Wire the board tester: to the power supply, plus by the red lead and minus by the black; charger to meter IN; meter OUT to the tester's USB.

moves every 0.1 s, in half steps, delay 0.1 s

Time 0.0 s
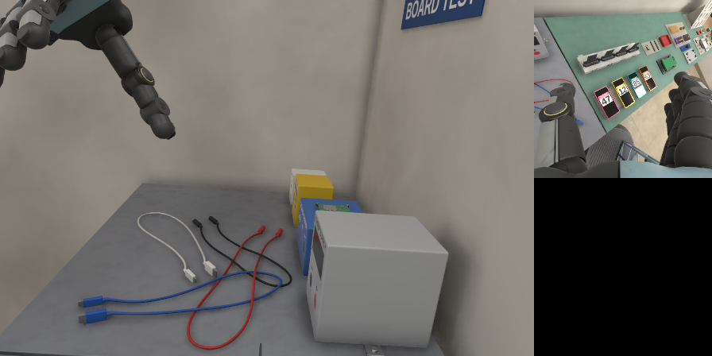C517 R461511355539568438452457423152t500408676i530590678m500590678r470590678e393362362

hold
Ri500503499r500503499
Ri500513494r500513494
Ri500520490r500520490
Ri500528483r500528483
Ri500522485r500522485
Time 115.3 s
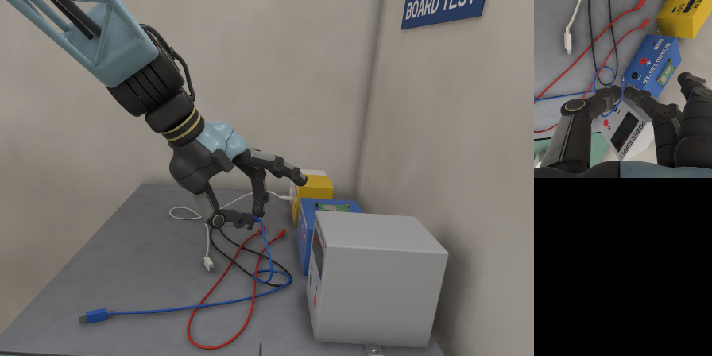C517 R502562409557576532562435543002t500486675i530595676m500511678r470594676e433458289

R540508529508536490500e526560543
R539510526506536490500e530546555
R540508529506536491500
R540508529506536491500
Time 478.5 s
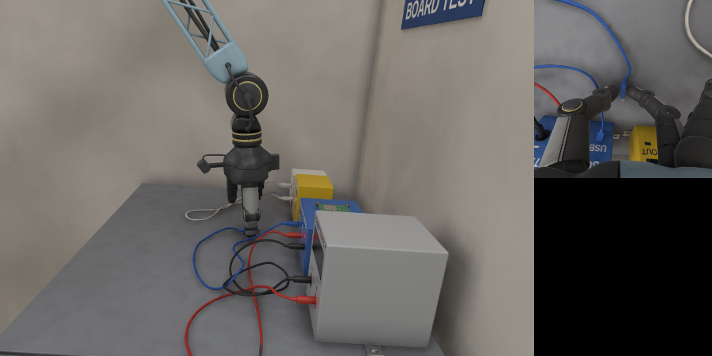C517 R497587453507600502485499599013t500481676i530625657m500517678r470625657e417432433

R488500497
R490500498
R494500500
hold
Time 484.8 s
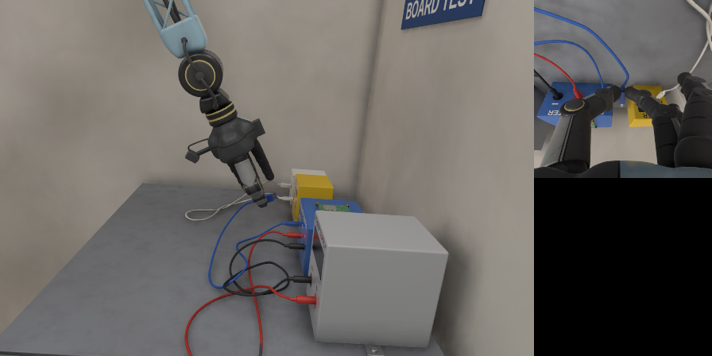C517 R502570456547587514490489599004t500485675i530594676m500512678r470594676e414411424

R512480503523502492500
R512482503524502494500e566492393
R514482501526502495500e563500391
R513482501527502498500e559506390
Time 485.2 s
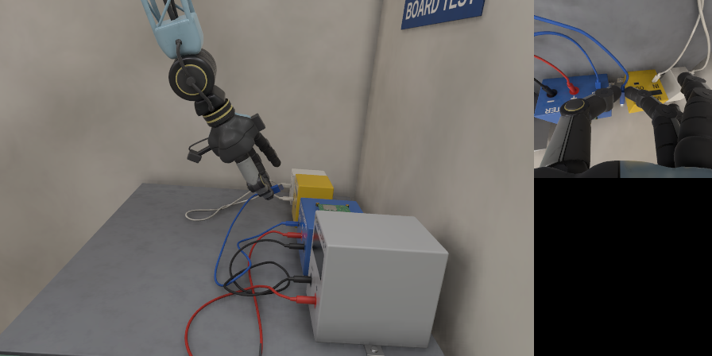C517 R505566457553580527491473596004t500485675i530594676m500512678r470595676e426408403

R513484501530500499500e558514387
R517484500532500502500e557522383
R517484500531500504500e554530380
R519486501532498506500e551540376
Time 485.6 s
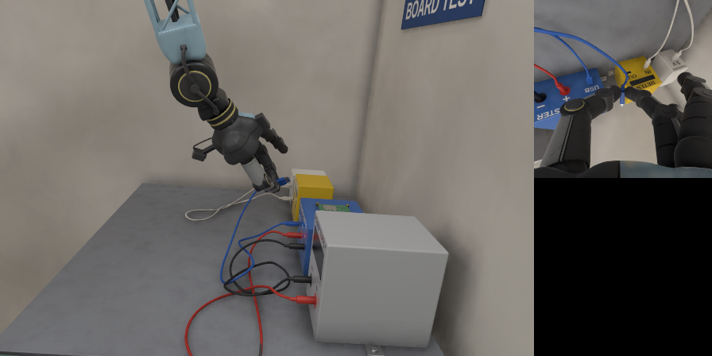C517 R509562458554573542493454588004t500485675i530594676m500512678r470595676e436412380

R521488502532496511500e548550375
R525490501527494513500
R528492500523494513500
R528496500517492516500
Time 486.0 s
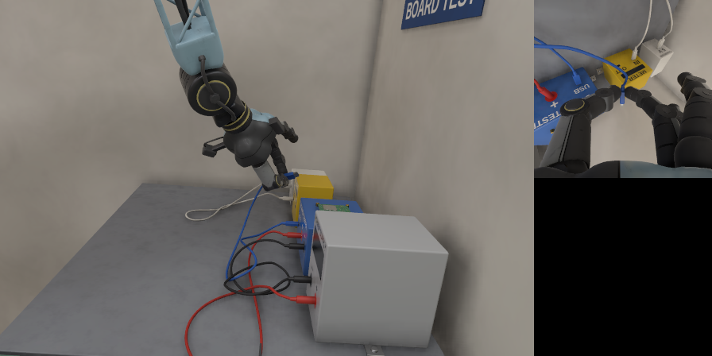C517 R514559459547567557495437578004t500485675i530594676m500512678r470595676e443422357

R527500502512490518500
R527502502505488519500
R526504504499486519500
R526506504495486517500
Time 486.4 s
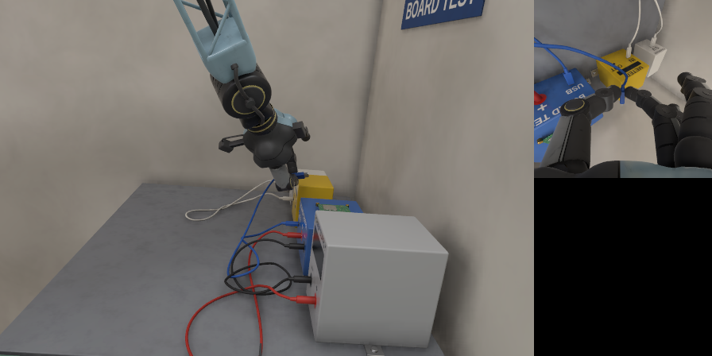C517 R519558460534570563498433574004t500485675i530594676m500512678r470595676e447433344

R526506506495486517500
R525506503493488517500
R522506504492488514500
R519504507493490512500
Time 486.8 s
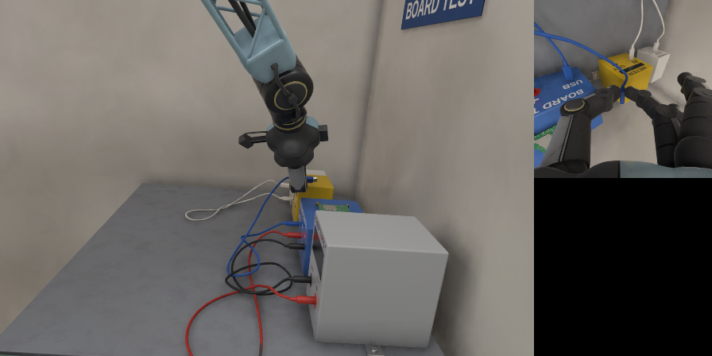C517 R525560460519576563498437577004t500485675i530594676m500512678r470595676e449442345

R515504506494492510500
R510502502
R502500501499498502500
hold
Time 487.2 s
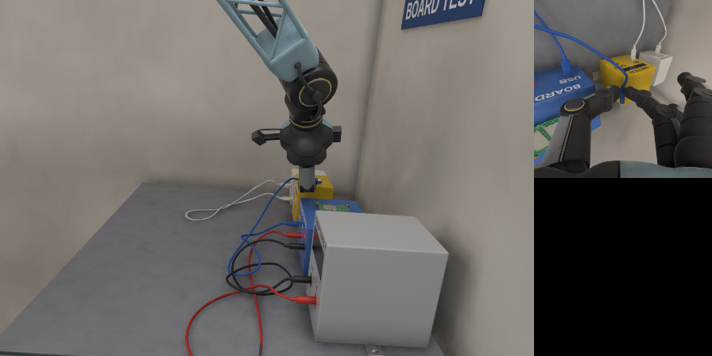C517 R526561461512578561498439579004t500485675i530594676m500512678r470595676e450445348

hold
R500502500
R501504503499498502500
R500506504500496506500
R500508506500496506500
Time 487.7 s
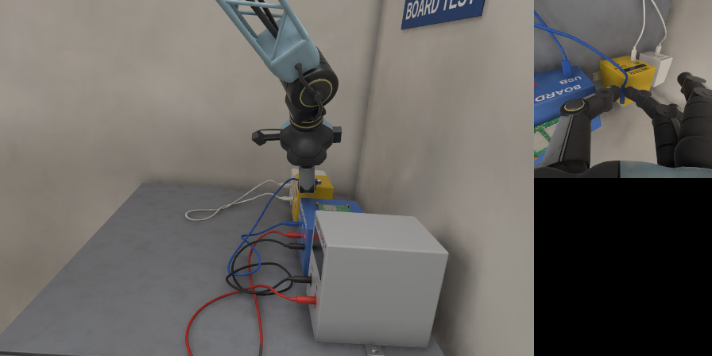C517 R527561461511578561498439579004t500485675i530594676m500512678r470595676e450447348

R502506507500498504500t500505498i500501500m500490496r500501500
R500504506
R500504504
Ri500501500r500501500
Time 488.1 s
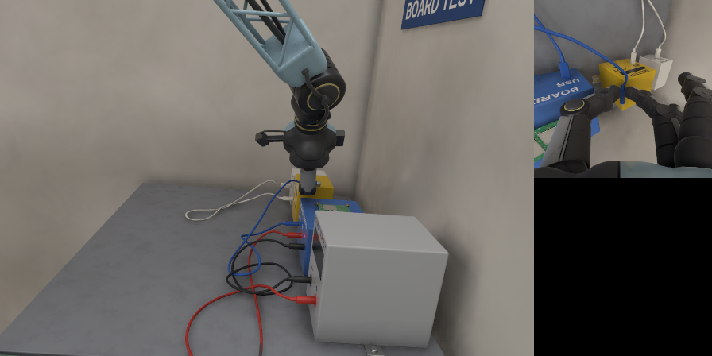C517 R527563462507579561499439579004t500485675i530596676m500512678r470596676e451449350

R499502504
R499502504
R499504504
R500500500
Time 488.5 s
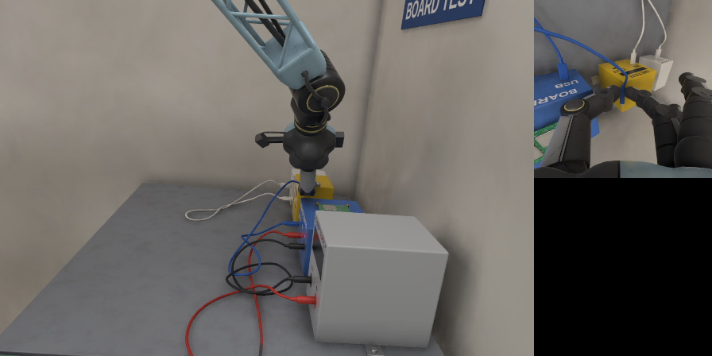C517 R527563463507579561499439579004t500485675i530597676m500512678r470597676e451450350

hold
hold
hold
hold
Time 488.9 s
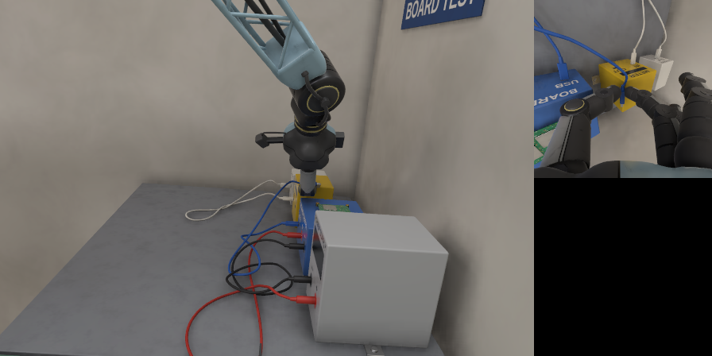C517 R527563463507579561499439579004t500485675i530597676m500512678r470597676e451450350

hold
R499500502501500498500
R499502502500502494500
R497502503501504492500
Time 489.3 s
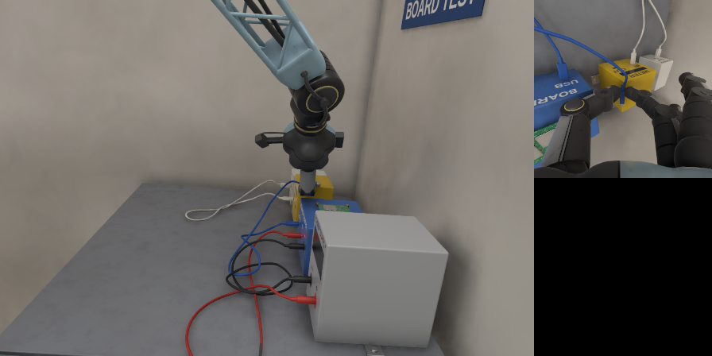C517 R527563463509578561498438579004t500485675i530597676m500512678r470597676e450449350

R497504503499506491500
R499506504500508489500
R496506505501510486500
R496504505501512486500
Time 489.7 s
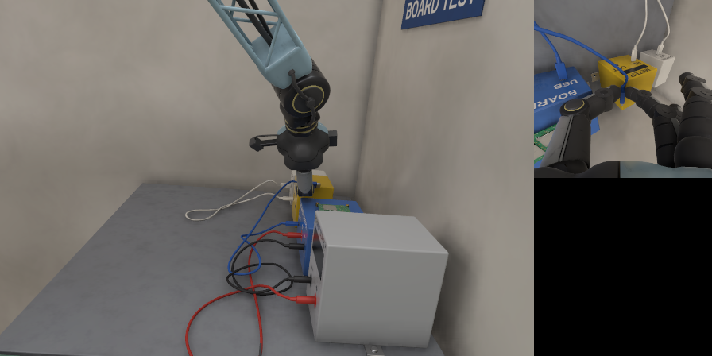C517 R526563463519577561497438579004t500485675i530597676m500512678r470597676e450444350

R496506505500512485500
R498506506500512485500
R497506503501512486500
R496506505501512486500
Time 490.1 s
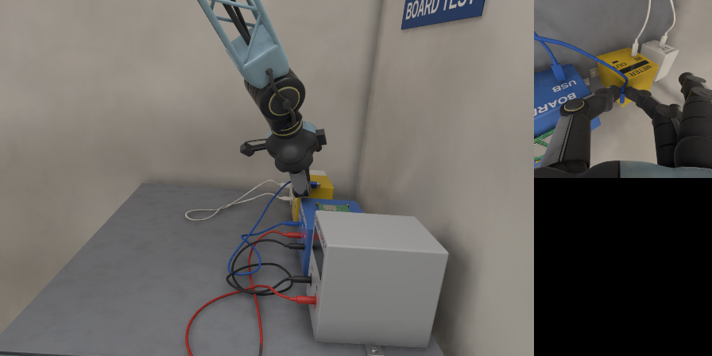C517 R526564464533574559498438579004t500485675i530597676m500511678r470597676e448437355

R497506503499510487500
R499504504499506491500
hold
hold
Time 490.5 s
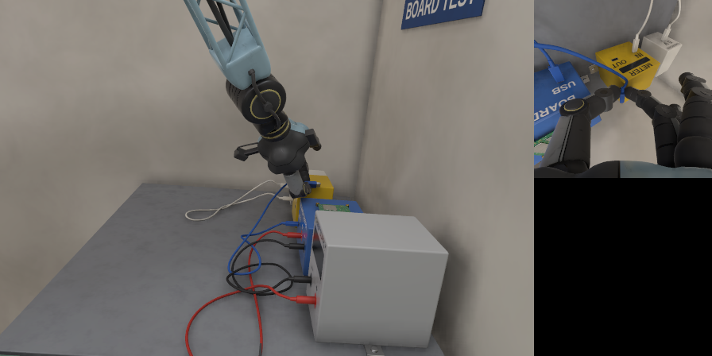C517 R526564464541571557497438579004t500485675i530597676m500511678r470597676e447433360

R499504504500504496500
R499504504500508489500
R499504504499510487500
R497504503499512487500
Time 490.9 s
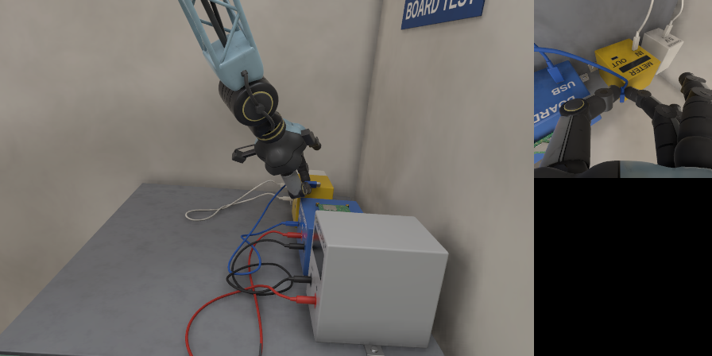C517 R525564464547569555497438579004t500485675i530597676m500511678r470597676e445429366

R499504504501510487500
R499504504501510487500
R499504502500510489500
R499504502499508491500
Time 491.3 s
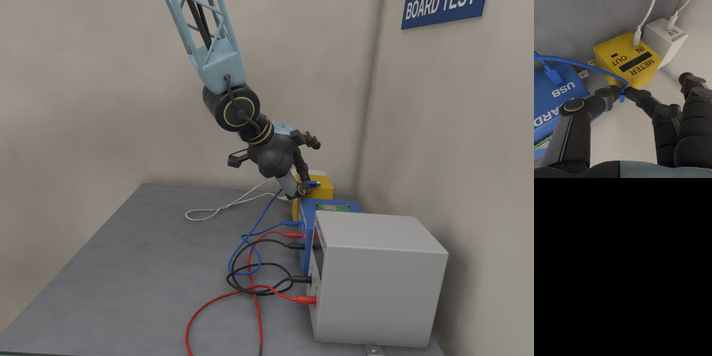C517 R525565464557564552498438579004t500484675i530597676m500511678r470597676e443426375

hold
R501502503
hold
hold
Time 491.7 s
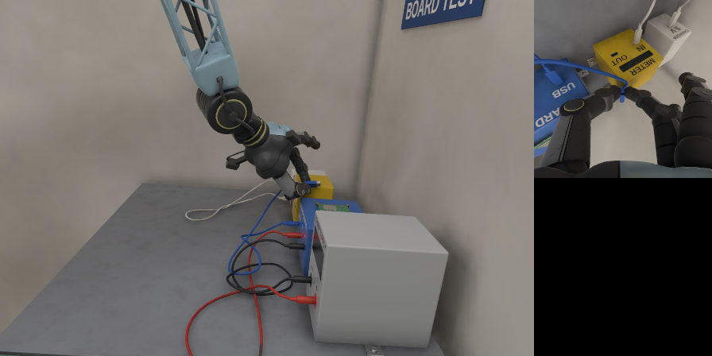C517 R525564464559563551498438579004t500484675i530597676m500511678r470597676e442426378

Ri500501499m500492497r500501499
R504502501
hold
R503504503
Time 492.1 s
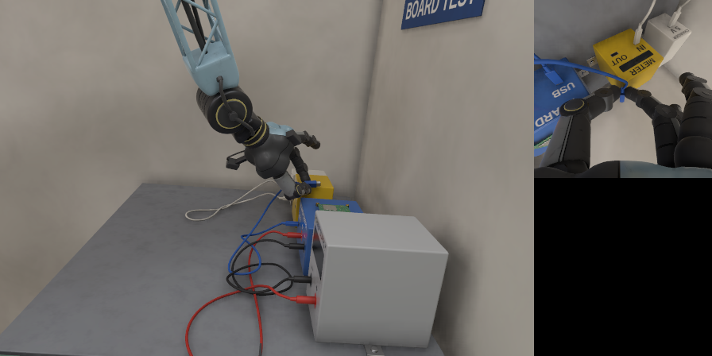C517 R525565464559563551498438579004t500484675i530597675m500511678r470597675e442426378

hold
R504502501
R504502501
hold
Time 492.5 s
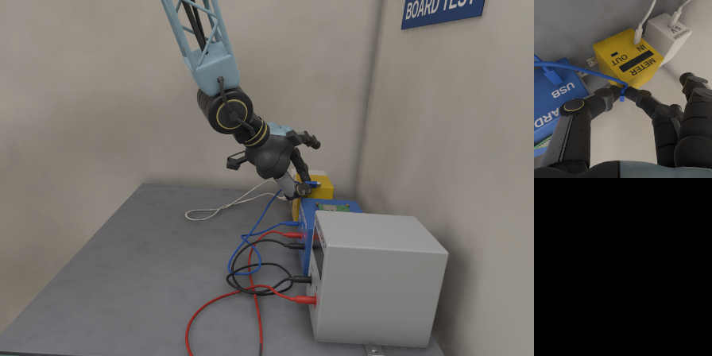C517 R525565464559563551498438579004t500484675i530597675m500511678r470598675e443426378

hold
R502498501t500507498i500502499m500490496r500502499
R501494498t500510496m500485493
R499490493t500512495i500499500m500483492r500499500
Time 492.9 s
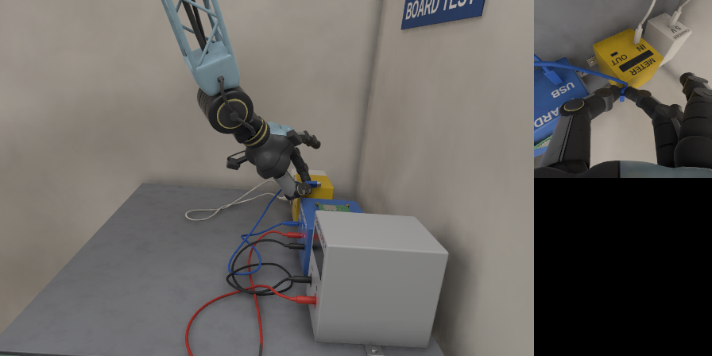C517 R526564464559563551498439579003t500485676i530599674m500511678r470599674e442426378

R492486488i500498501r500498501
R481484488504502500500i500497501r500497501
R470486490509504499500i500498501r500498501
R459488495514508501500
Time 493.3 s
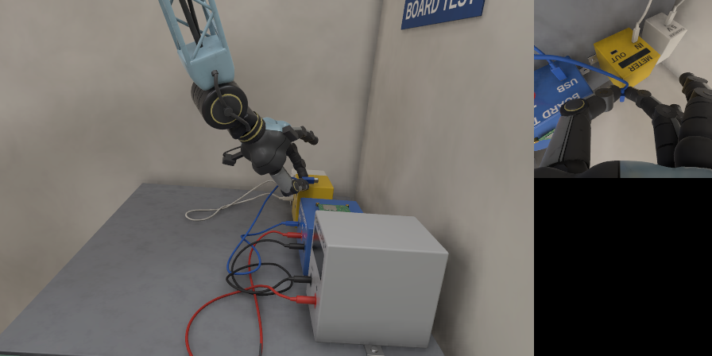C517 R522561462560561552499436577003t500485675i530596675m500511678r470596675e442422375

R453492499520510504500
R454498501526510506500
R460504503529510507500
R468510505530510510500
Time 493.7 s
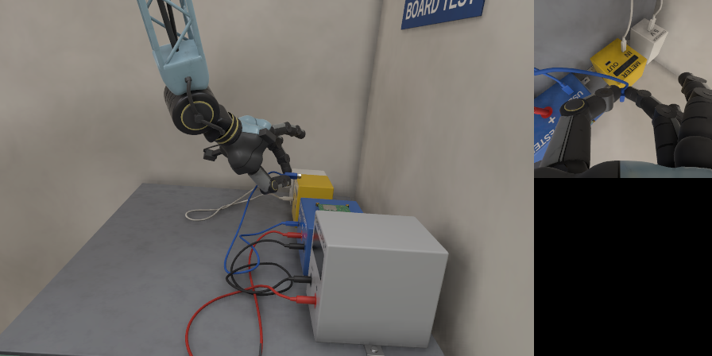C517 R513560462562555556506425566003t500485675i530595676m500511678r470596676e443423369

R476516506532510513500
R487518506533508515500
R493522506533506515500
R498526506533502515500
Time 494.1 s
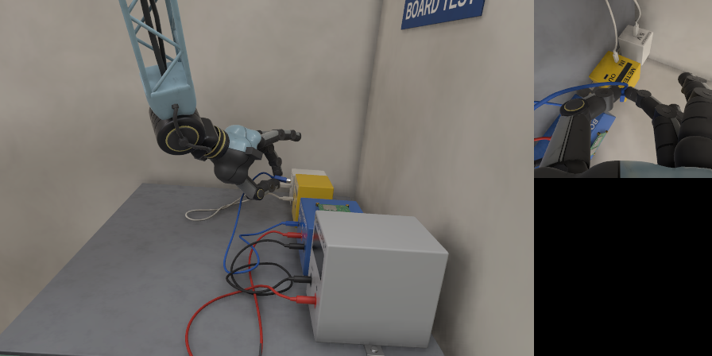C517 R509563464562545564520412543003t500485675i530595676m500511678r470596676e449439353

R501528507533500515500e517610414
R507528505533500515500
R507530505531498514500
R506530507529496514500
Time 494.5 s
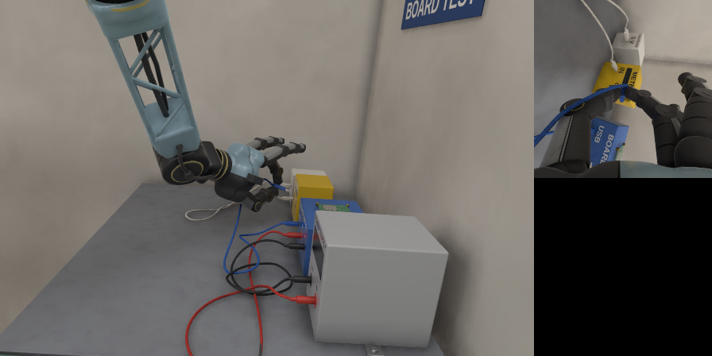C517 R509569466558536573530407522003t500485675i530595676m500511678r470596676e451461337

R508530507527494513500
R506528507524494510500
R506526507522496509500
R504522506520496508500e477600461
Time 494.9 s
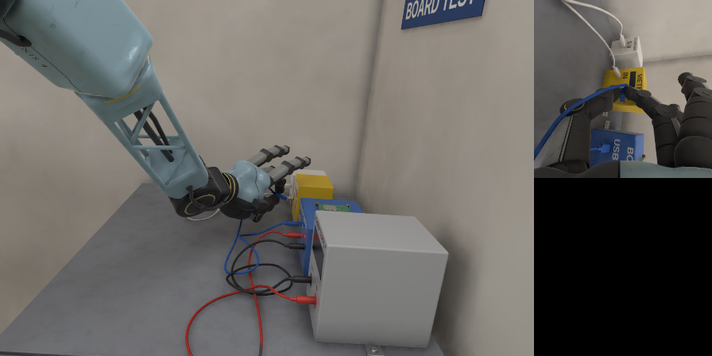C517 R511575468553526580537407506003t500485675i530595676m500511678r470595676e447484326

R505518504517496507500e477584467
Re485548479
hold
hold
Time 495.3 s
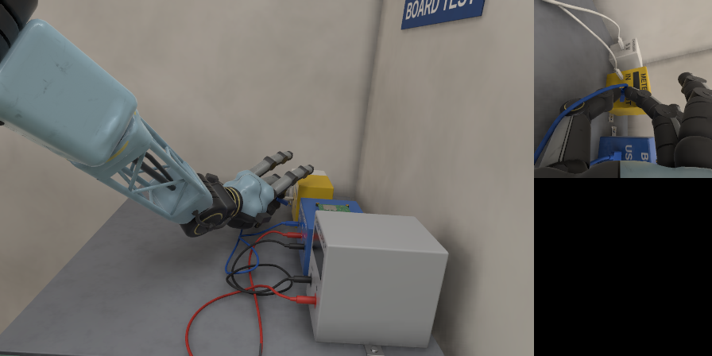C517 R512577468551522583539408500003t500485675i530595676m500511678r470595676e444495321

hold
R500502500
hold
R499500502502498501500t500512495i500499501m500481491r500499501
R502500505504496501500t500513495m500480491
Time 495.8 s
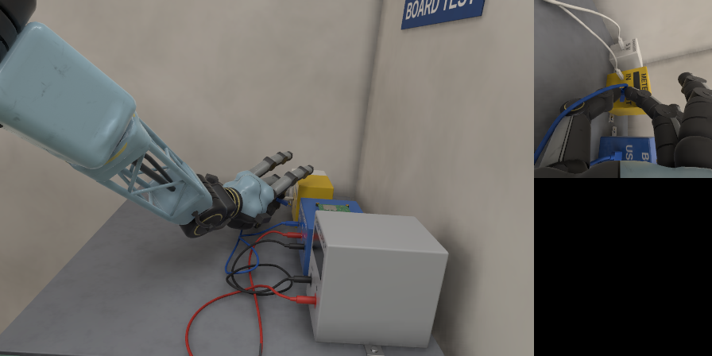C517 R512577468551521583539408500003t500485675i530595676m500511678r470595676e444496321

R509502506503494503500
R509504506
R507504505
hold
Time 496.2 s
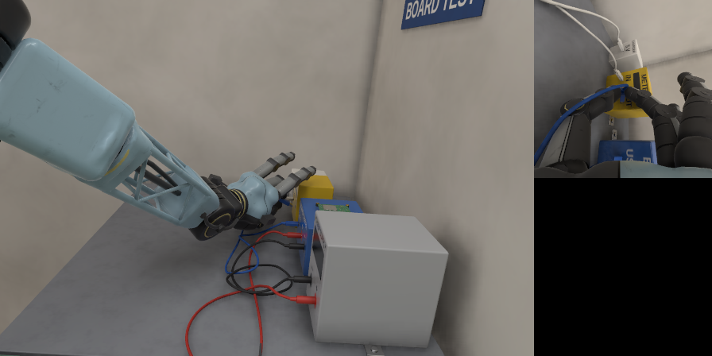C517 R513578469548521585541409499003t500485675i530595677m500511678r470595677e443499321

hold
hold
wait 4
R502500501
R504500500
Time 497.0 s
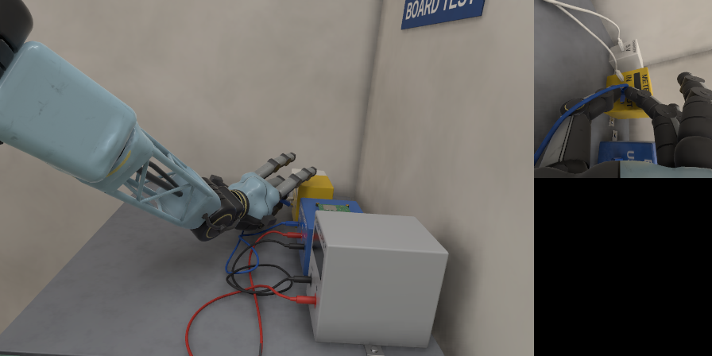C517 R513578470548521585541409499003t500485675i530595677m500511678r470595677e443499321

hold
R503500499
R502502501
R504502501
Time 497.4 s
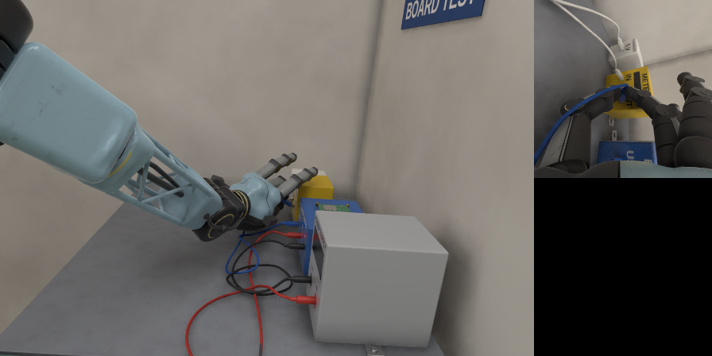C517 R514578470548521585541409499003t500485675i530595677m500511678r470595677e443499322

hold
R504500500
hold
R502502501
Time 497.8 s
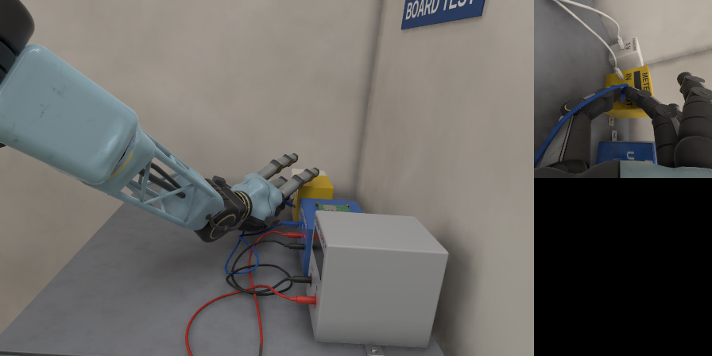C517 R515578470548521585541409499003t500485675i530595677m500511678r470595677e443500322

R504502500
R500500500
hold
hold
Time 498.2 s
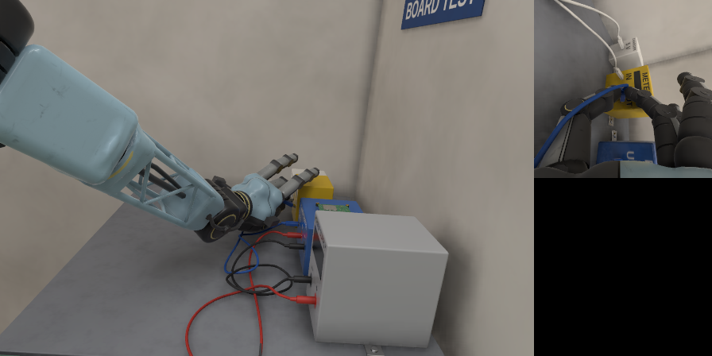C517 R515578470548521585541409499003t500486675i530595677m500511678r470595677e443500322

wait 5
R502500501
hold
R503500499
R504500500
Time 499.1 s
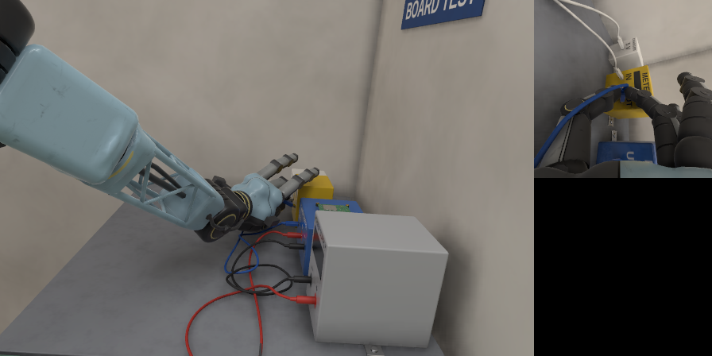C517 R515578470548521585541409499003t500486675i530595677m500511678r470595677e443500322

hold
hold
hold
hold
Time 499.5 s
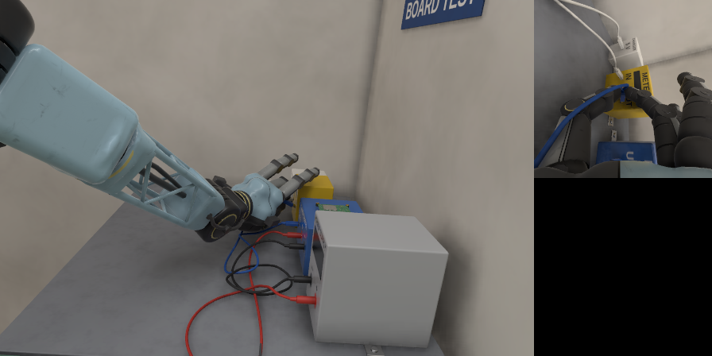C517 R515578470548521585541409499003t500486675i530595677m500511678r470595677e443500322

R501498503498506499500
R501498503496512500500e508482512
R500500504492518499500
R499502502490520498500
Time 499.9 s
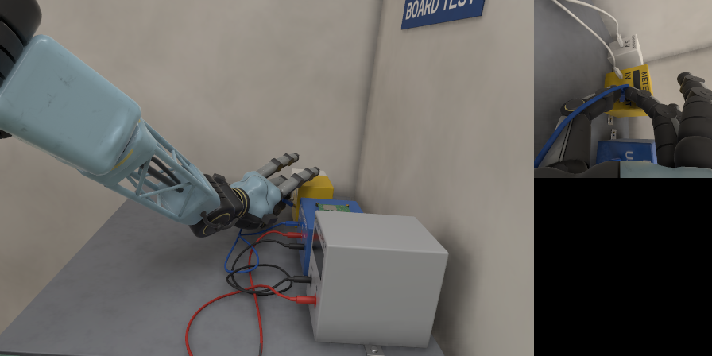C517 R515578470554523581541409499003t500485675i530595677m500511678r470595677e445496325

R500502504490522498500
R499502502490524498500
R501502503488526497500
R500500504490522498500
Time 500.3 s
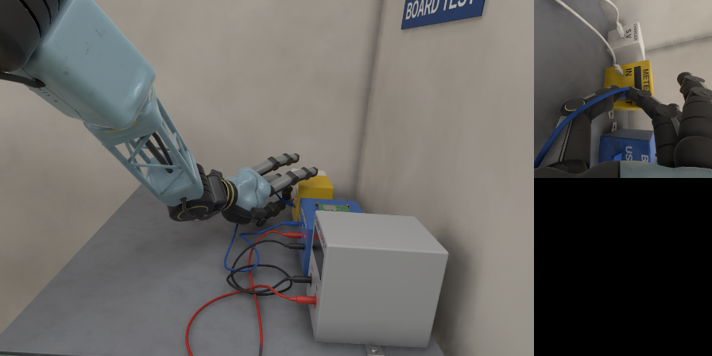C517 R515578471567528569539408499003t500486675i530595677m500511678r470595677e449485336

R501500503494514500500
hold
hold
R503502499
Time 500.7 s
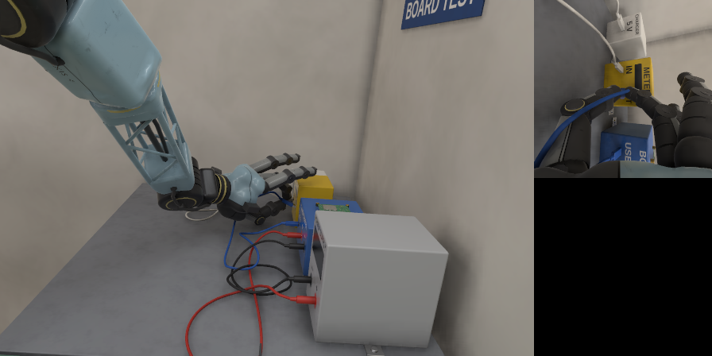C517 R515578471571529564539408499003t500486675i530595677m500511678r470595677e450483340

hold
hold
R502500501496508500500t500513495m500478490
R501500503494516500500t500514494e502490527
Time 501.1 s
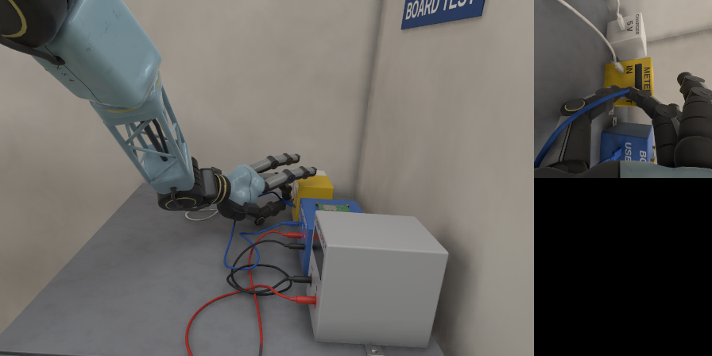C517 R515578471572530562539408499003t500486675i530595677m500511678r470595677e450482341

R500500506492520499500
R500502504491522501500
R500502504491522501500
R500502504491522501500
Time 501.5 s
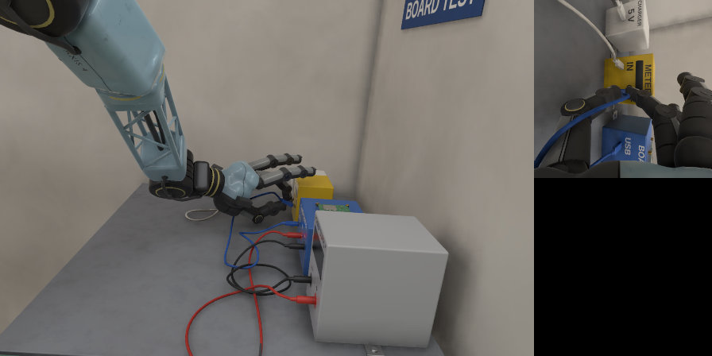C517 R515578471580533549539408499002t500486675i530595677m500511678r470595677e451480350

R501502503491518501500
R499502502494512500500
R500504500498504499500
R502504501
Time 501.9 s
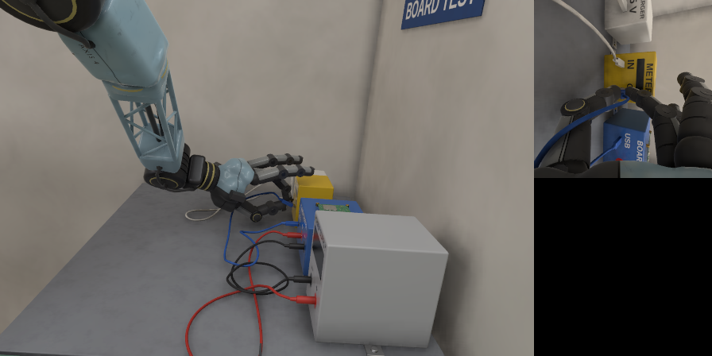C517 R514579472584535541539408499003t500486675i530595677m500511678r470595677e451479355

R503502499502498501500
hold
hold
hold
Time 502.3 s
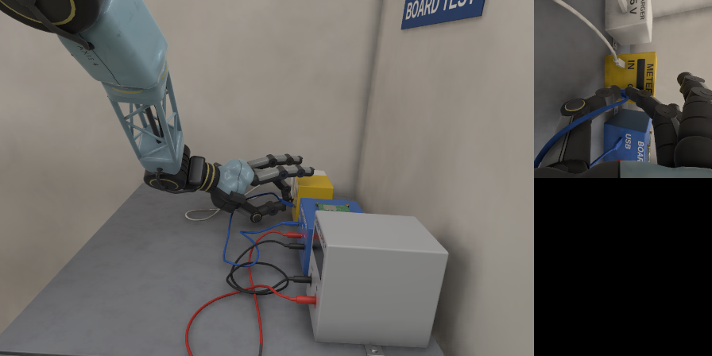C517 R514579472584535542539408499003t500486675i530595677m500511678r470595677e451479355

R504504500t500516493m500474487
Rt500517492m500473486
R504506500
R504508500
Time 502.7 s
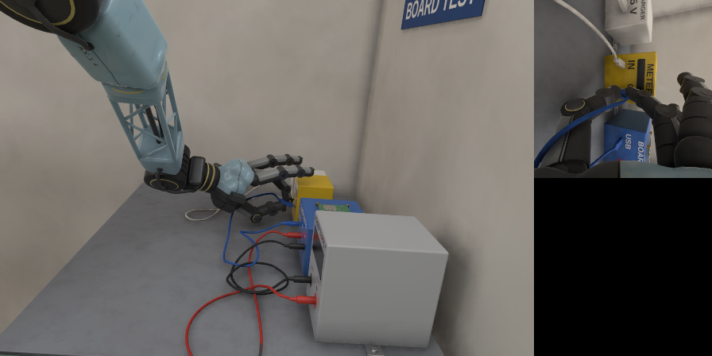C517 R514579472584535542539408499002t500486675i530595677m500511678r470595677e451479355

R504508500
R506508500
R506508500
R507508499
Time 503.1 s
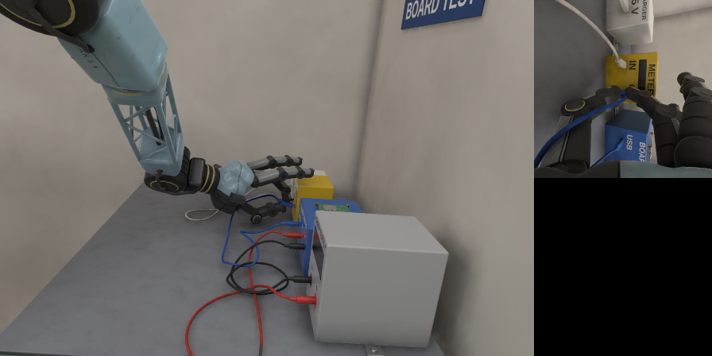C517 R514579472584535542538408499002t500486675i530595677m500511677r470595677e451480355

hold
hold
hold
R507508499499502504500t500520491m500469484
Rt500520490m500468483
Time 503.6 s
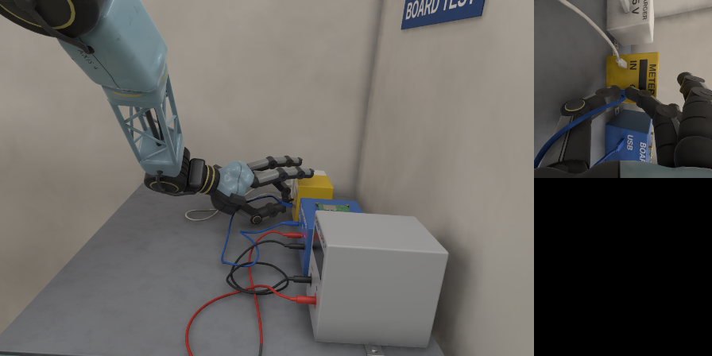C517 R514580472584535542538408499002t500486675i530595677m500511677r470595677e451480355

R507508499500500504500
R508510497t500521490
R508510497
R510512497
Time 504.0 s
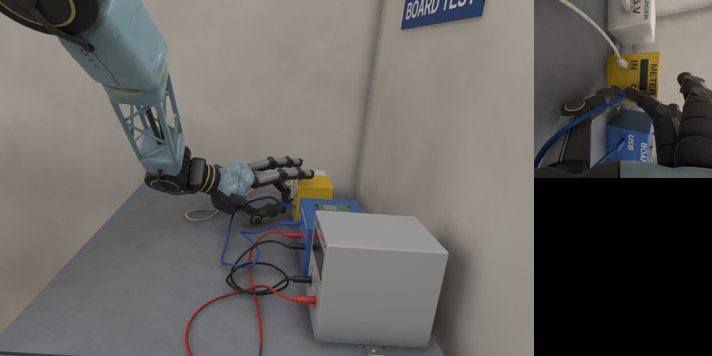C517 R514580472583536542540408499003t500486675i530595677m500511677r470595677e451480355

R510512497500502504500
hold
hold
R510510497499500504500
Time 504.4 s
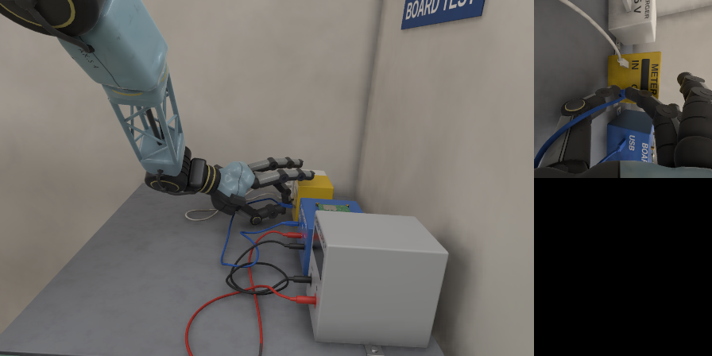C517 R514580472583536542540408499003t500485676i530595677m500511677r470595677e451480355

hold
hold
R510510497500500504500t500522489m500467482
R510512497500498504500t500523489m500466482
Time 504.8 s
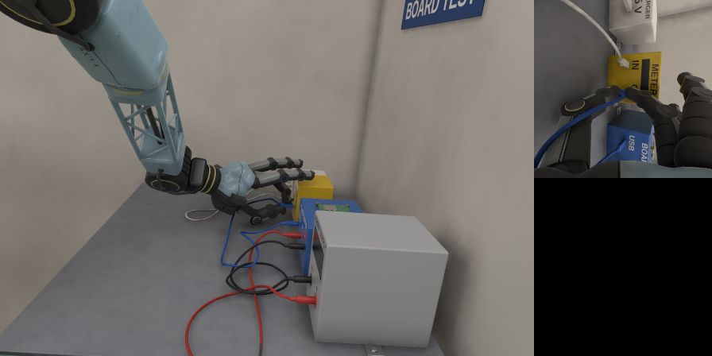C517 R514580472583537542541409500003t500485676i530595677m500511677r470595677e451479355

hold
R510512497500498504500
R510512497500498504500
R510514497500498504500
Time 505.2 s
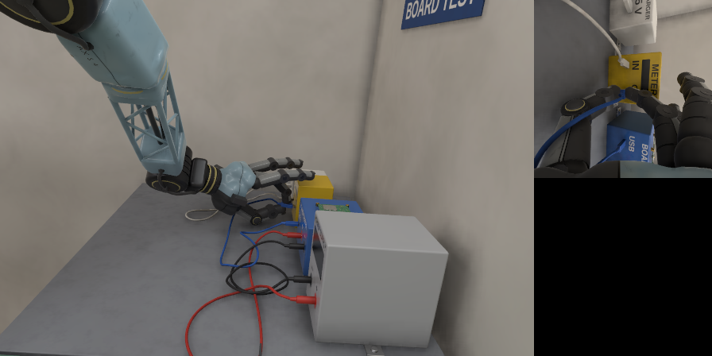C517 R515580472582537544541409500003t500485676i530595677m500512677r470595677e451479354

R510514497499498504500
hold
hold
R509514499500500504500
